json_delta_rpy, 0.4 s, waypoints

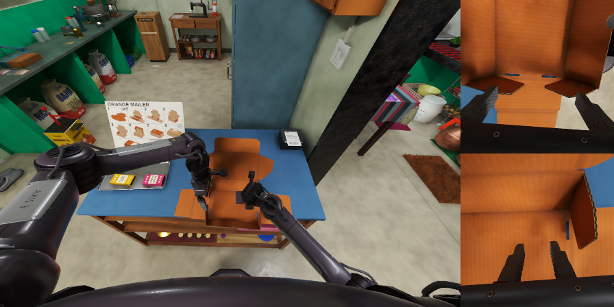R 463 -77 843, 31 0 -95, -1 -100 0, 36. L 460 99 902, -11 -8 -99, -99 7 11, 110. Base. Head 0 50. Camera 133 1 1577, 64 0 -77, 0 -100 0

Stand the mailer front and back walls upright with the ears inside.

{"right": {"position": {"x": -23.0, "y": -23.2, "z": 67.3}, "rotation": {"roll": -0.7, "pitch": -9.9, "yaw": -2.3}, "grip": 0.33}, "left": {"position": {"x": 1.3, "y": 1.2, "z": -10.9}, "rotation": {"roll": -0.2, "pitch": -3.7, "yaw": 0.3}, "grip": 0.64}, "base": {"forward": -0.2, "left": 0.0, "turn_left": 0.0}}
